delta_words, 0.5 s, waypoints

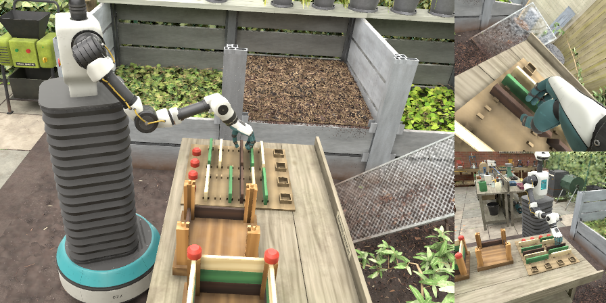R 117 962 1592, 0 100 0, 99 0 15, 28, tips 15 25 124, 21 68 125, 4 68 125, -12 69 121, -28 70 109. Base. Camera 1045, 3 53 85, 100 -5 0

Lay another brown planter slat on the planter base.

R down 16 tipaway 0 close 9t500505500i500496500m500495500r500495500l501495500 B500500500
